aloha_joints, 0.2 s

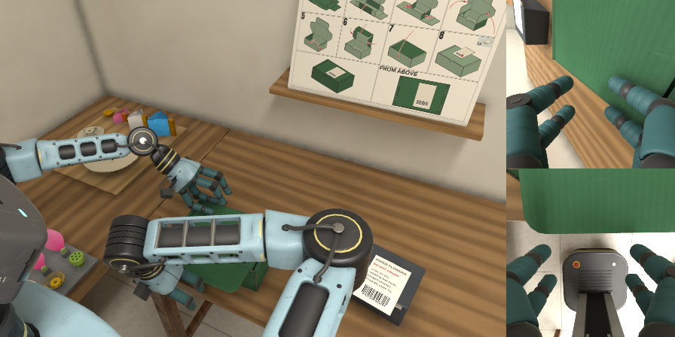R joints 94 12 -93 125 -102 92 23, 309 27 847, 26 0 -96, 0 -100 0, 80, tips 19 -48 131, 19 48 131, -19 48 131, -19 -47 131. L joints 86 46 -93 90 -55 48 131, 539 54 866, 10 -75 -65, -16 64 -75, 35, tips 18 25 131, 19 -25 131, -19 -26 131, -19 24 131. Torso joints 572. Base. Camera 18 -299 1509, 68 33 -66, 42 -91 -3
[1.496, 0.794, -1.621, 1.575, -0.966, 0.841, 2.278, 0.31, 0.018, 0.025, 0.131, 0.019, -0.025, 0.131, -0.019, -0.026, 0.131, -0.019, 0.024, 0.131, 1.647, 0.204, -1.619, 2.183, -1.773, 1.606, 0.408, 0.72, 0.019, -0.048, 0.131, 0.019, 0.048, 0.131, -0.019, 0.048, 0.131, -0.019, -0.047, 0.131, 0.572, 0.000, 0.000, 0.000]

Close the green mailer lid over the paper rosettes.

[1.487, 0.789, -1.620, 1.565, -0.965, 0.837, 2.267, 0.38, 0.018, 0.033, 0.132, 0.019, -0.026, 0.131, -0.019, -0.025, 0.132, -0.019, 0.032, 0.132, 1.647, 0.206, -1.620, 2.183, -1.773, 1.605, 0.406, 0.72, 0.018, -0.048, 0.131, 0.019, 0.048, 0.132, -0.019, 0.048, 0.131, -0.019, -0.048, 0.131, 0.572, 0.000, 0.000, 0.000]
